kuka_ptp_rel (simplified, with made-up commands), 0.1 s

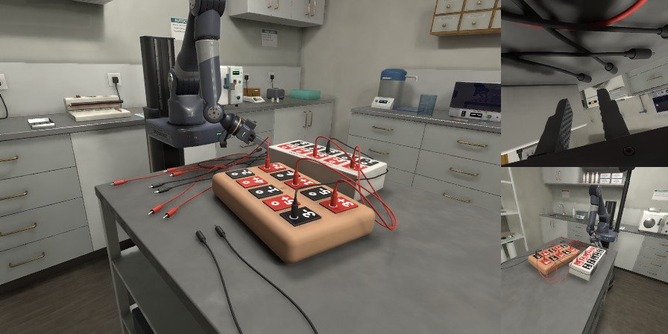R joints 11 52 119 109 55 9, 456 98 899, 50 69 -53, -81 58 -1, 31. Torso joints 549. Base. Camera 1148 -602 1170, -70 63 -34, 66 75 2

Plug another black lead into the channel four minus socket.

PTP_REL {A1 -2.53, A2 0.65, A3 -1.03, A4 2.86, A5 -0.61, A6 0.18}
